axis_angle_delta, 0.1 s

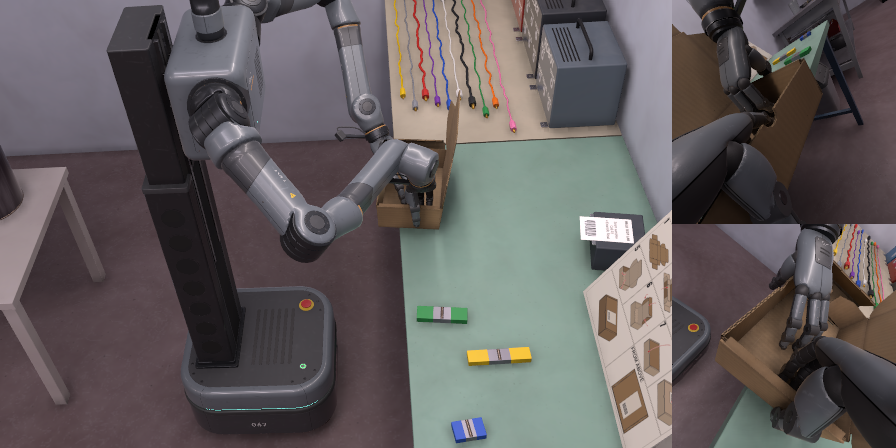R 483 -101 828, 0 -27 -96, 8 96 -27, 24, tips 14 29 122, 26 71 124, 6 68 123, -14 67 121. L 425 40 796, 5 -16 -99, -58 80 -16, 96, tips 17 29 114, 31 -120 114, 6 -124 115, -19 -121 112. Base. Camera 411 -1507 2181, -6 72 -69, 100 2 -7

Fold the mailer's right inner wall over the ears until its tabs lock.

right position: -0.2 0.3 -0.5; rotation: 0.03 0.75 -0.66 1.8; gripper: 2.3; thumb: 0.3 0.2 0.1; index: 0.0 -0.1 0.0; middle: 0.0 0.1 0.1; ring: 0.0 -0.1 0.0
left position: 0.0 0.3 -0.7; rotation: 0.55 0.77 0.32 2.1; thumb: 0.0 0.0 0.0; index: 0.0 0.0 0.1; middle: 0.0 1.5 0.5; ring: 0.0 0.0 -0.1
base: 0.0 0.0 0.0
